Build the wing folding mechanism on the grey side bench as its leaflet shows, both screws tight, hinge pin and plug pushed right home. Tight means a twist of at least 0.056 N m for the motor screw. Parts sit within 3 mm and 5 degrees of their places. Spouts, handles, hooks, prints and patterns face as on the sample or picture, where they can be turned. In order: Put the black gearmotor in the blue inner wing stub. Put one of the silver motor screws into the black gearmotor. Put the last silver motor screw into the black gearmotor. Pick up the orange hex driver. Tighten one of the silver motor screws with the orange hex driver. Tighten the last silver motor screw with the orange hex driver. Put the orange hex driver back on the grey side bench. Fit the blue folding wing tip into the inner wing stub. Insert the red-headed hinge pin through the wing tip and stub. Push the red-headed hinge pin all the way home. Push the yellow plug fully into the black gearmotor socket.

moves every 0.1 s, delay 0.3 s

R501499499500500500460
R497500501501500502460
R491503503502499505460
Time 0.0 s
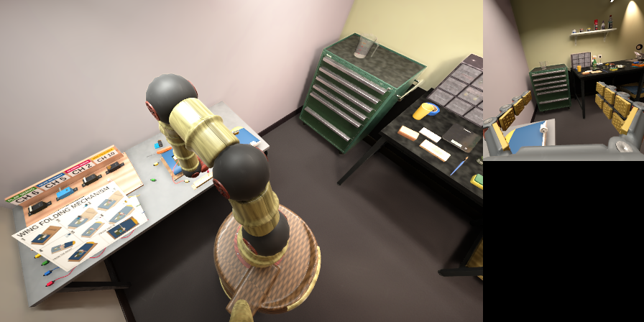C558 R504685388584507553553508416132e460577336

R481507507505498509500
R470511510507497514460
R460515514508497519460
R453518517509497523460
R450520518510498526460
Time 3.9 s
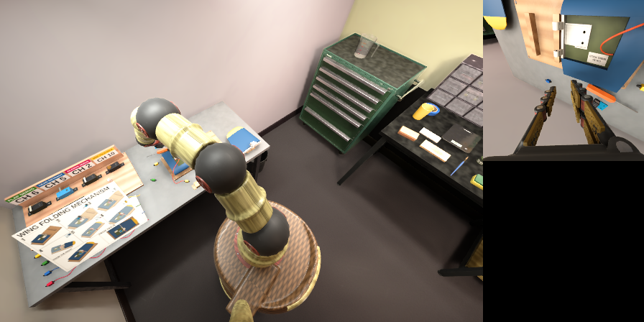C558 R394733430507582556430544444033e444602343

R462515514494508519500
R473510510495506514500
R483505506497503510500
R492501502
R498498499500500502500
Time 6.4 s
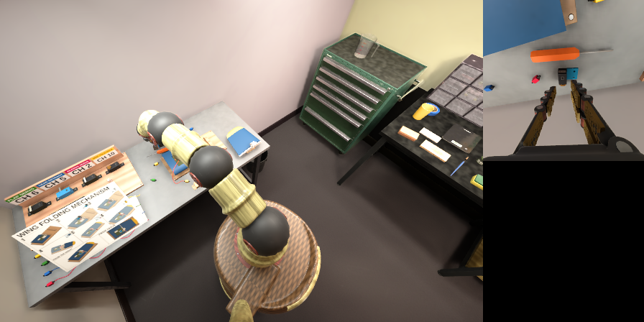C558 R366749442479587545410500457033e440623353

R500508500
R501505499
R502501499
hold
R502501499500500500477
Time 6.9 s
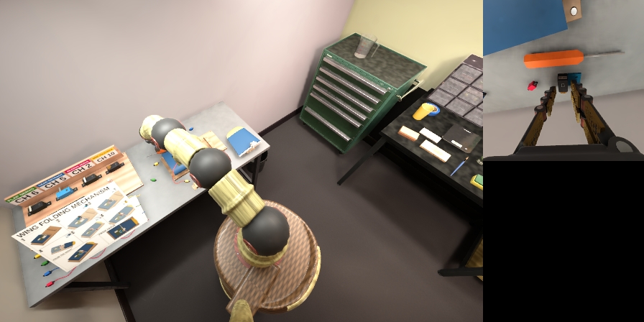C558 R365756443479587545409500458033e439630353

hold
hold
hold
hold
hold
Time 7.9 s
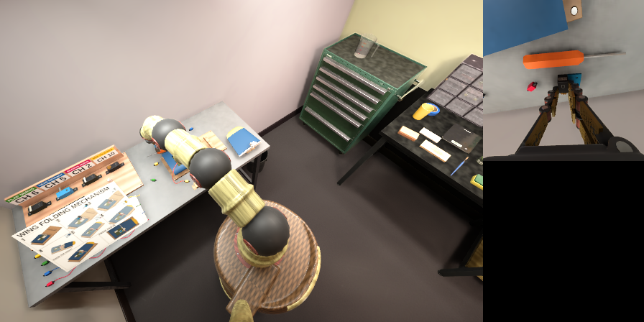C558 R365756444479586546409500458020e439630354

hold
R503495498
R505489496
R510480493497498501500
R519474489493495501500
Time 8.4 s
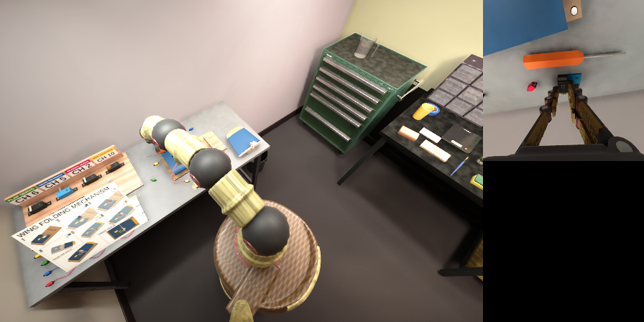C558 R365756444479587545409500458019e439630354

R531472484491493500500
R542475478491493499500
R550479474494494499500
R553482473498494498500
R550485474502495499500
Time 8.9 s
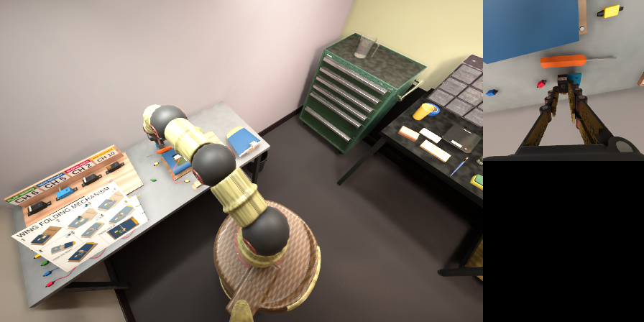C558 R376746437475590536413495451019e447608355

R545486477505496500500
R539488481506497500500
R529490486505498501500
R522493490504499500500
R519495491504499500500
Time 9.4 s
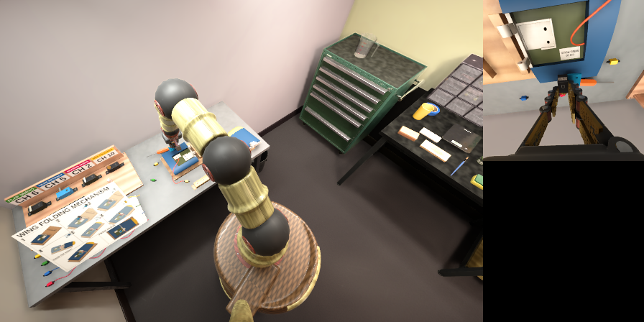C558 R401738425472589536418497443019e459588351

R519494491504499500500
R521494490503499501500
R524496488503499503500
R525500487502498503500
R517502491502498502500
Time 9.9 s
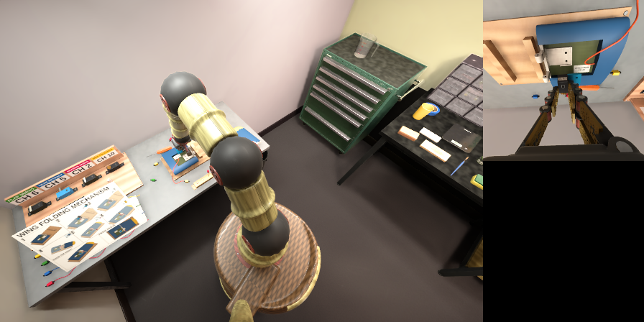C558 R412735419470586542419500441019e465583348

R508503496
R502502498
R500500499
hold
hold
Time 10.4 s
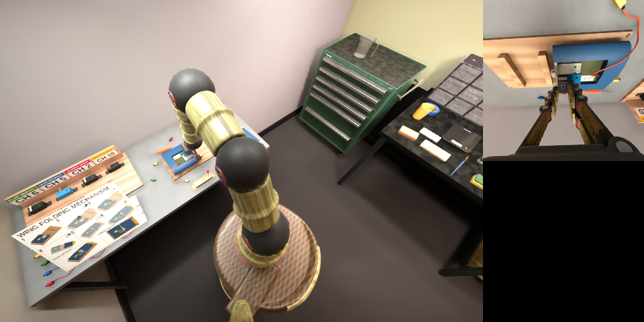C558 R420736415466583543421499439019e468583349

hold
hold
hold
hold
hold
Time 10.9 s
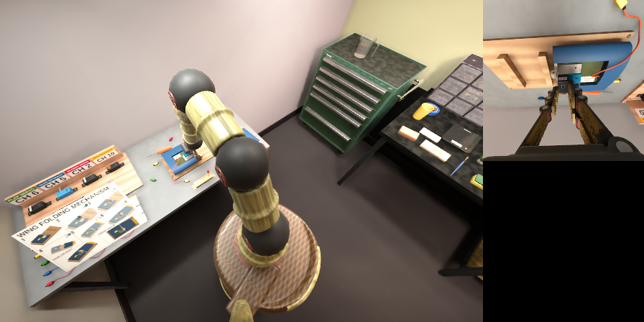C558 R421736415466583544421499439019e468583349

hold
R500499499
hold
R500498499
hold
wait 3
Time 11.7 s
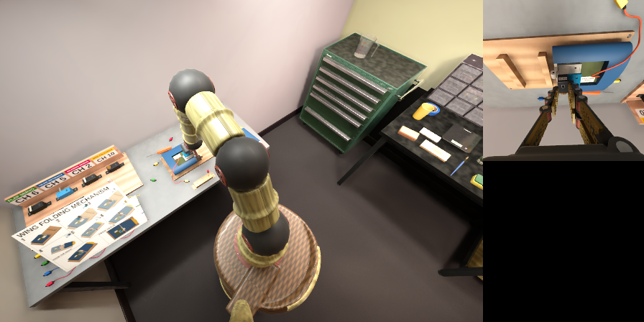C558 R420736415466583543421499439019e468583349

hold
R500500499
R500502499
R500505499
R500506499
R500507499
R500508499
R500506499499500500500
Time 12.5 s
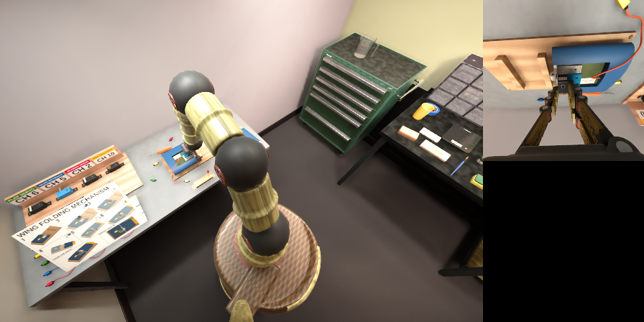C558 R420739415466583544421499439019e468585350

R500503499
hold
hold
hold
hold
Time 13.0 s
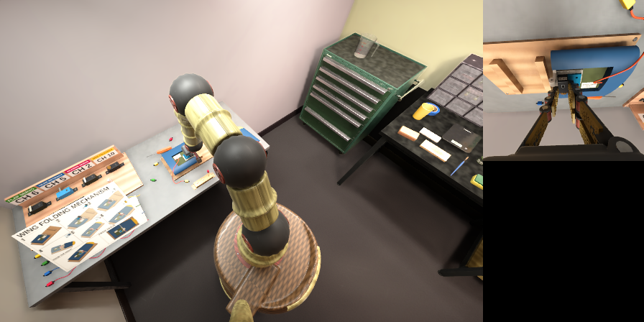C558 R420742415466584543421499439019e467588351

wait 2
R500499499
R500500499
R500501499
R501501498
hold
R501499498499500499500
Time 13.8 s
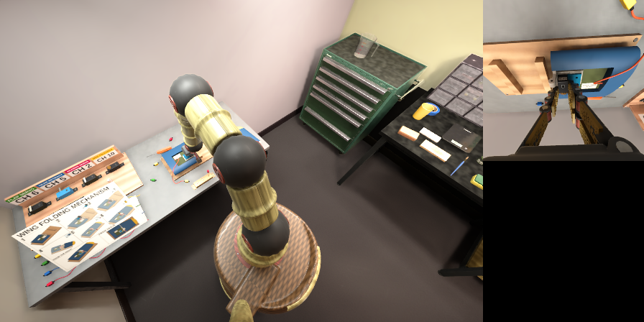C558 R420743416466584543421499439019e466588351

R501498499497500498500
R500499500497500498500
R500499499498500498500
R500499499
hold
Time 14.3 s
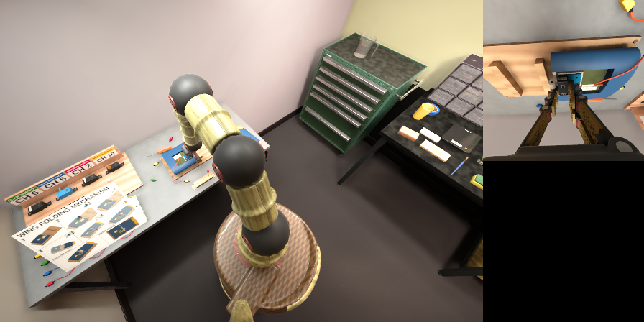C558 R420744415468586540421499439019e466588352

hold
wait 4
R501498498
hold
hold
hold
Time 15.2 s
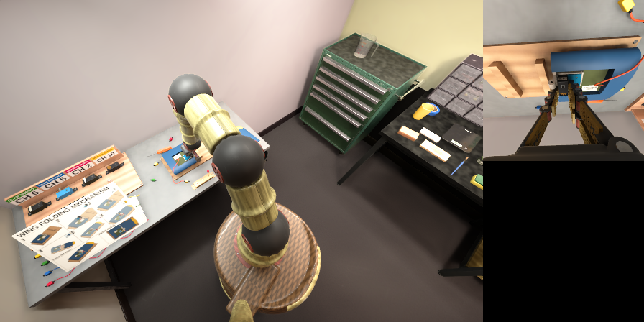C558 R420744416469586539421499439019e466588352

hold
hold
R501497498
R501497499500500500510
R501497499500500500507
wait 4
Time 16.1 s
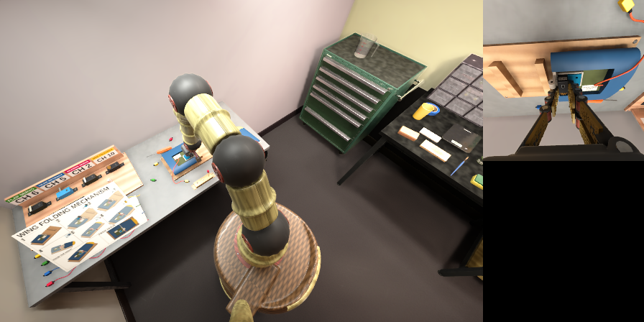C558 R420744415468586539421499439021e466588352

R500497499
R500492498
R501486495500500500488
R504481487500500498500
R508480476499501496500
R513486461494501494500
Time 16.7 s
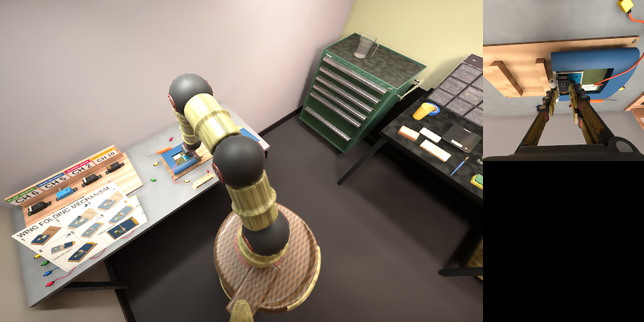C558 R420742415469586539421499439026e467586350

R515493453490499493500
R511499464491499494500
R506502481494500496500
R504503489496500497500
R504503489496500497500
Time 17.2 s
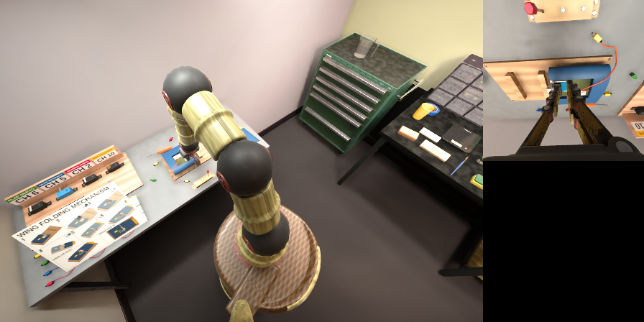C558 R425735399477592531421501439015e468576342

R504502488496500497500
R504501489497500497500
R505501489497500497500
R505502489497500497500
R504502489497500497500
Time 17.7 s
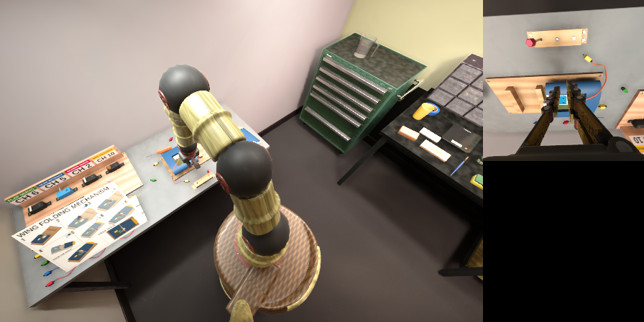C558 R427737392482596523421500439015e466575341

R503501489496500498500
R504502488496500498500
R504503488496500498500
R503504489497499498500
R504503491497500498500
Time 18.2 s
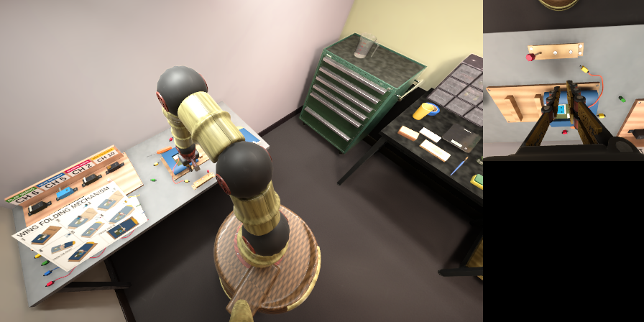C558 R429739386487598517421500439015e465576341

R505503492497500497500
R504503492498500497500
R503503491498500498500
R504503491497500498500
R504503492497500498500
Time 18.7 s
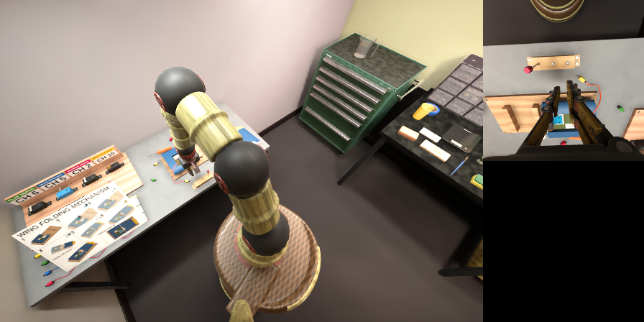C558 R431742381491599511421500438015e463577341

R503503492497500498500
R503503491497500498500
R503503491497500498500
R505505488496499497500
R505508486495499497500
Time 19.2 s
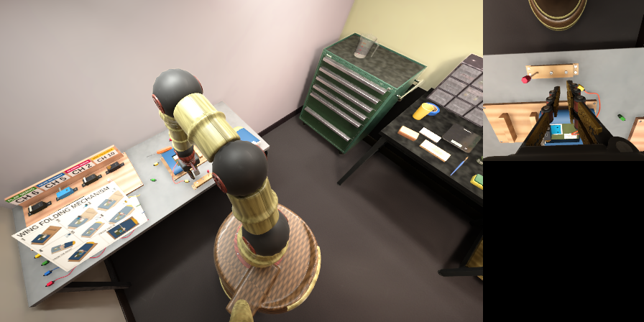C558 R433744377495600506421500439015e462578341

R503506490497500498500
R502501496499500499500
hold
hold
hold
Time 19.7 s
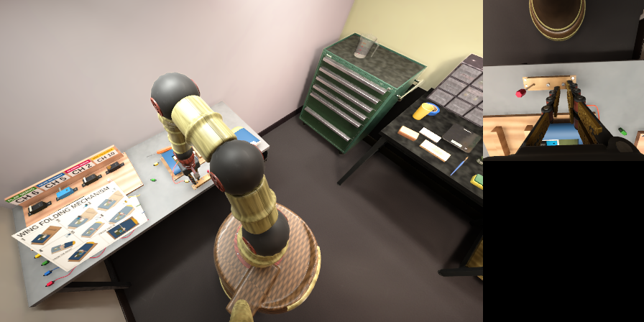C558 R434748371500600500422500438015e460581342

hold
hold
hold
R501498500
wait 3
R500502500
R501505500
R501508499
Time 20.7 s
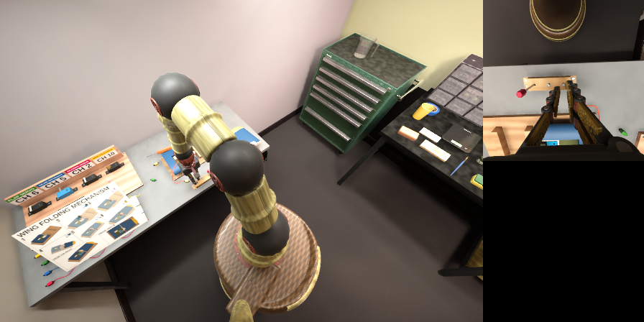C558 R435747372500600500422500438015e460581342

R501509499
R501508499
R501504499
R501501499
hold
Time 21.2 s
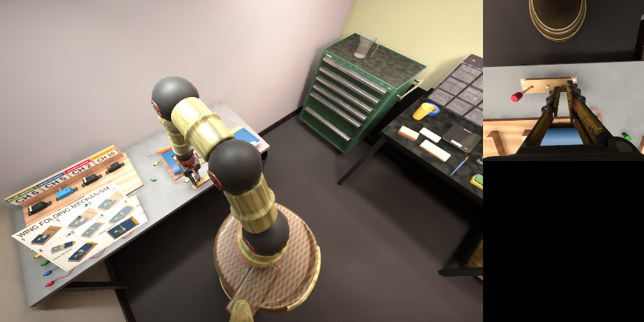C558 R435752372500600500422500438015e459585344

hold
R501498500500500500485
hold
hold
hold
hold
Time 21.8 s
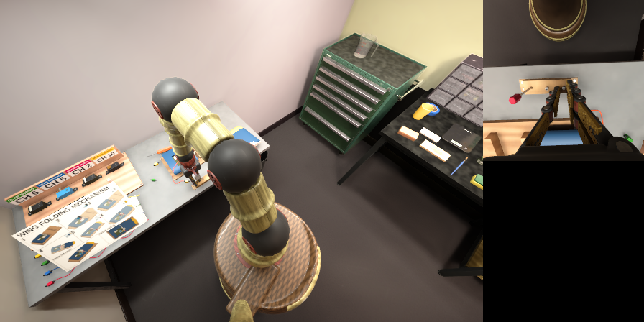C558 R435753372500600500422500438015e459585344

hold
hold
hold
hold
hold
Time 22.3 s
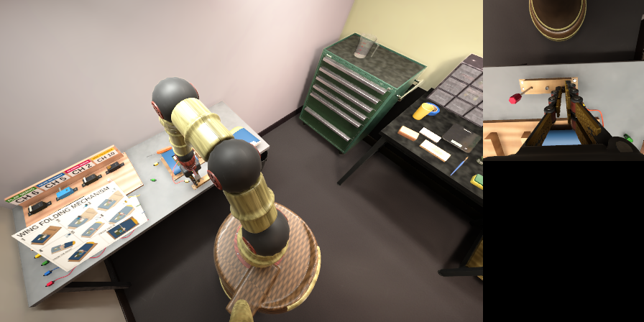C558 R435753372500600500422500438007e459585344

hold
hold
R501495499
R500490500
R498485505
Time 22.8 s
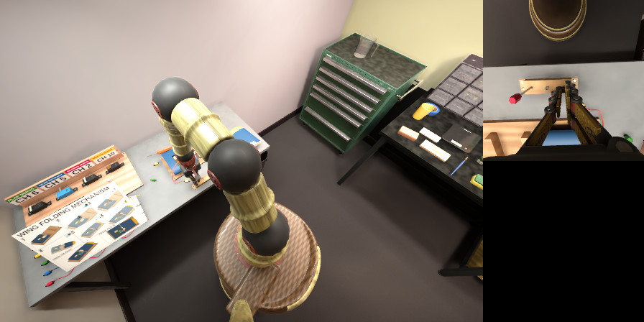C558 R435753372500600500422500438006e459585344

R495481511
R489479521
R484479531
R480481540
R477483546
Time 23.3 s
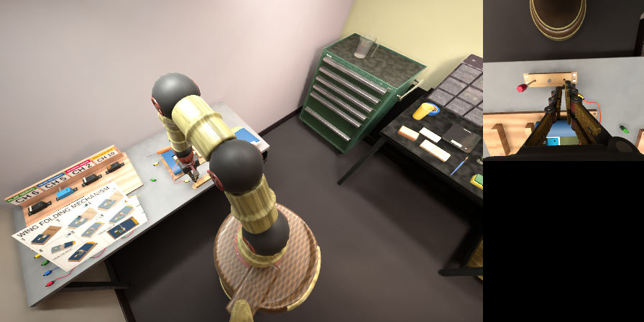C558 R432745377500600500422500438006e460581344

R477485547
R478487544
R482491535
R487495526
R493499515
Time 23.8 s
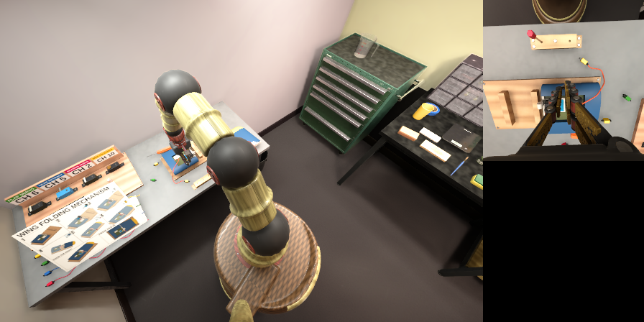C558 R420737401501600499422500438006e460585350

R496500507
R499501500
hold
hold
hold
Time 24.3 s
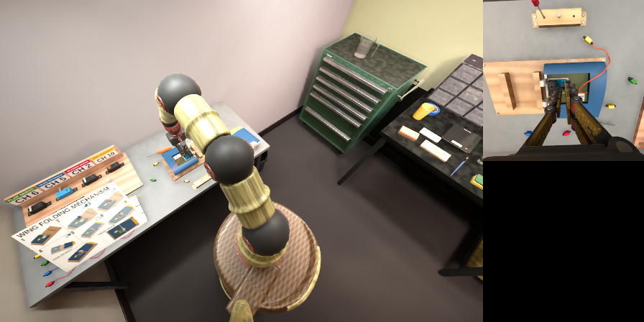C558 R416737409500600500422500438006e458589353

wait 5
R501499498
R501501499
R501504499
R501506499
R500506499
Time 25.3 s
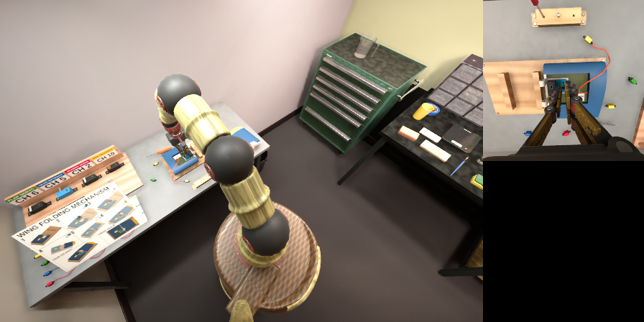C558 R415738409500600500422500438006e458589353

R501505499
R501504498
R501502498
R500500499
hold
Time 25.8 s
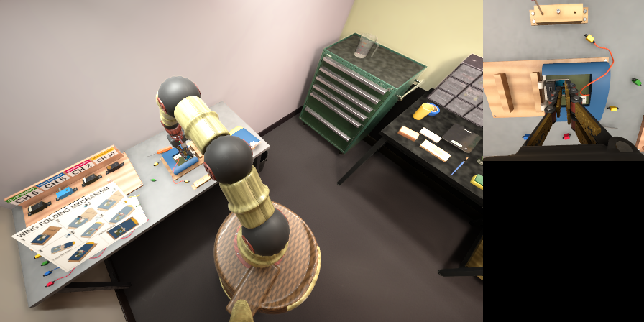C558 R416742409500600500422500438006e458592354

hold
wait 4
R501499499
R501501499
R500502499
R500502499
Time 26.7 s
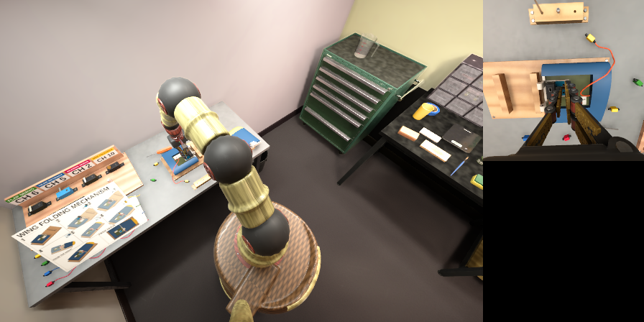C558 R416742409500600500422500438006e457593354

R500502498
R501502498
R501502499
R501501499
R501501499
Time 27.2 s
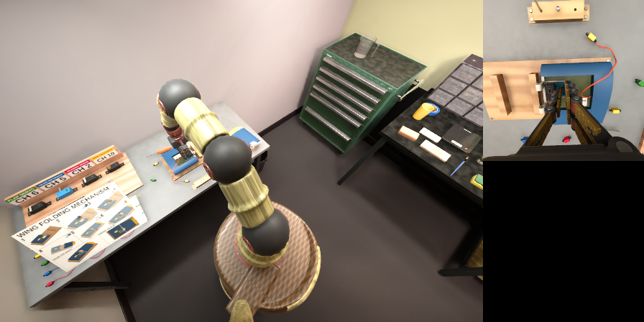C558 R416744409500600500422500438006e457594355

hold
R501500499
R501500499
R501498499
hold
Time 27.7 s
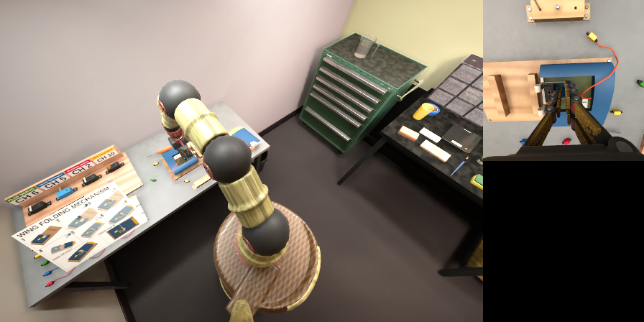C558 R416746409500600500422500438006e457595355

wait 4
R501498499500500500510
R501498499500500500505
hold
hold
R501497499
R500494499
